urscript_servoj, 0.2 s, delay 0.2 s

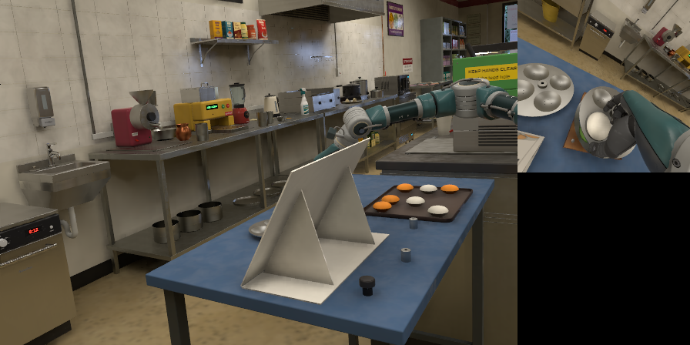R joints 104 46 -110 83 -107 54 -123, 689 -229 101, 2 9 -100, 98 -18 0, 44, tips 15 6 124, 15 87 126, 6 43 73, -10 41 65, -22 40 58. Torso joints 633. Base. Camera 63 1018 440, 56 -80 -20, -83 -55 -9
servoj([1.8132, 0.8098, -1.9120, 1.4412, -1.8611, 0.9447, -2.1520])
rq_move(138)
set_thumb([0.015, 0.006, 0.124])
set_index([0.015, 0.087, 0.126])
set_middle([0.006, 0.043, 0.073])
set_ring([-0.010, 0.041, 0.065])
set_little([-0.022, 0.040, 0.058])
set_torso([0.633])
set_base([0.000, 0.000, 0.0000])

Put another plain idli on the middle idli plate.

servoj([1.8670, 0.8637, -1.8963, 1.5159, -1.8470, 1.0020, -2.1571])
rq_move(137)
set_middle([0.006, 0.043, 0.074])
set_ring([-0.010, 0.040, 0.066])
set_little([-0.021, 0.039, 0.059])
set_base([0.000, 0.000, 0.0001])
